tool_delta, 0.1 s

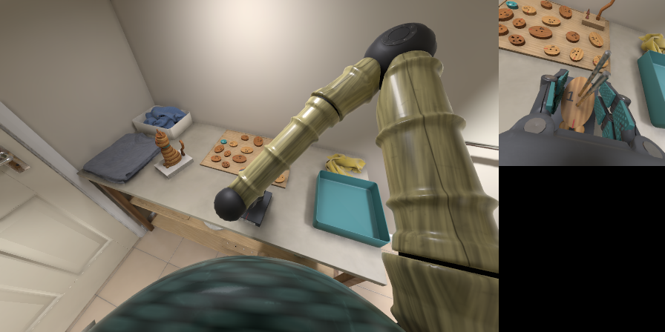R 20 536 384, 29 67 68, 92 0 -40, 57. Base. Head 4 46. Camera 656, 0 72 69, 100 0 0

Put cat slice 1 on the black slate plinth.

R475499522500500500490 B500500500
